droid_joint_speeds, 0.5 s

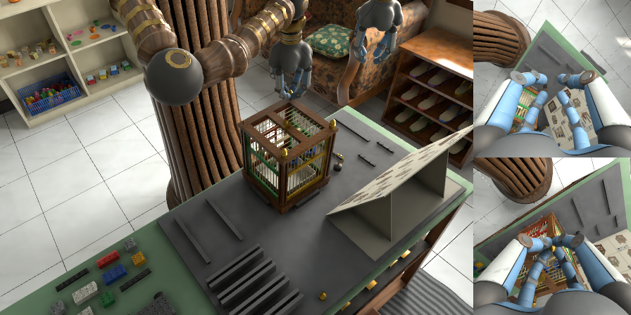R joints 15 71 -103 124 66 -89 96, 389 92 287, 1 2 -100, 96 26 2, 7, tips 0 -12 176, 13 -1 177, -1 15 177, -14 1 177. L joints 84 72 -99 135 70 -96 -44, 460 363 340, 0 0 -100, 9 100 0, 36, tips 0 28 179, 28 0 179, 0 -28 179, -28 1 178. Torso joints 541. Base. Camera 1054 -528 973, -58 35 -73, 58 81 -7

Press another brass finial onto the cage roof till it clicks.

[0.00, 0.01, 0.04, 0.03, 0.03, -0.03, 0.02, 1.00, 0.000, 0.000, 0.000, 0.000, 0.000, 0.000, 0.000, 0.000, 0.000, 0.000, 0.000, 0.000, 0.01, 0.00, 0.00, 0.01, -0.01, 0.00, 0.00, 0.82, 0.000, 0.000, 0.000, 0.000, 0.000, 0.000, 0.000, 0.000, 0.000, 0.000, 0.000, 0.000, 0.002, 0.000, 0.000, 0.000]
